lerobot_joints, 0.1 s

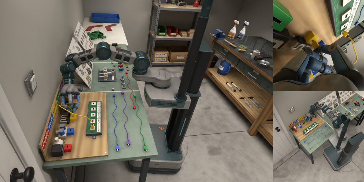R joints 4 -14 66 54 -69 39 -43, 631 322 84, -20 70 -69, -23 65 73, 0, tips 0 21 129, 10 0 157, 0 -19 96, -9 0 157. Torso joints 585. Base. Camera 292 1101 834, -4 -80 -59, -100 -1 8
{"j1.pos": 4.4, "j2.pos": -14.5, "j3.pos": 65.7, "j4.pos": 54.3, "j5.pos": -69.1, "j6.pos": 39.4, "j7.pos": -42.5, "grip.pos": 0, "thumb_x.pos": 0.0, "thumb_y.pos": 20.7, "thumb_z.pos": 128.9, "index_x.pos": 10.0, "index_y.pos": 0.0, "index_z.pos": 157.4, "middle_x.pos": 0.0, "middle_y.pos": -18.9, "middle_z.pos": 96.2, "ring_x.pos": -9.4, "ring_y.pos": 0.0, "ring_z.pos": 157.2, "t1.pos": 585.2, "forward.pos": 0.0, "left.pos": 0.0, "turn_left.pos": 0.0}

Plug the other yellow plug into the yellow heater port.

{"j1.pos": 4.4, "j2.pos": -14.7, "j3.pos": 66.5, "j4.pos": 54.3, "j5.pos": -68.3, "j6.pos": 39.1, "j7.pos": -43.4, "grip.pos": 0, "thumb_x.pos": 0.0, "thumb_y.pos": 27.9, "thumb_z.pos": 121.5, "index_x.pos": -9.7, "index_y.pos": 0.0, "index_z.pos": 145.5, "middle_x.pos": 0.0, "middle_y.pos": -23.5, "middle_z.pos": 98.6, "ring_x.pos": 10.1, "ring_y.pos": 0.0, "ring_z.pos": 145.3, "t1.pos": 585.1, "forward.pos": 0.0, "left.pos": 0.0, "turn_left.pos": 0.0}
